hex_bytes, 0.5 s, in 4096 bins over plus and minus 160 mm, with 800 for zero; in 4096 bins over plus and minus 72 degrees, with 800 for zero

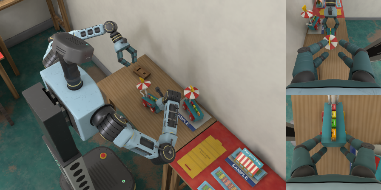R 69 1500 996, -27 90 35, 79 0 61, 49, tips 19 -31 130, 19 34 131, -19 27 131, -19 -25 130. L -87 1332 1177, 49 57 -66, -80 -2 -60, 26, tips 19 21 131, 19 -21 131, -19 -21 131, -19 21 131. Base. Camera 1578, -1 81 58, 100 2 0

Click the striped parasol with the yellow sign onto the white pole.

6B77FB93080FA07802B24800800800800800800800800800800800800802801801800800800C3D800800800800800800800800800800800800800800800
